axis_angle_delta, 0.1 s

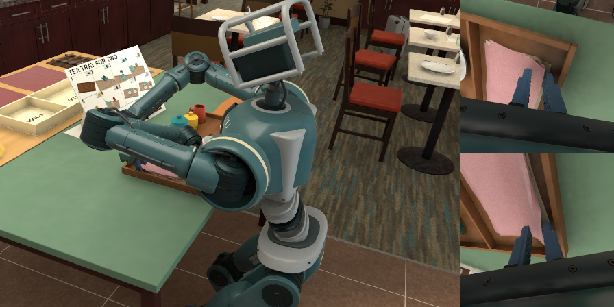R 464 -63 35, 2 -39 -92, 1 92 -39, 18. L 256 -70 33, 1 -39 -92, 0 92 -39, 19. Base. Camera -221 1007 810, 29 -82 -49, -93 -37 8

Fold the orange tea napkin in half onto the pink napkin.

right position: 0.0 0.4 1.0; rotation: 0.97 0.26 0.00 0.8
left position: 0.0 0.3 1.1; rotation: 1.00 0.09 -0.02 0.5
base: 0.0 0.0 0.0
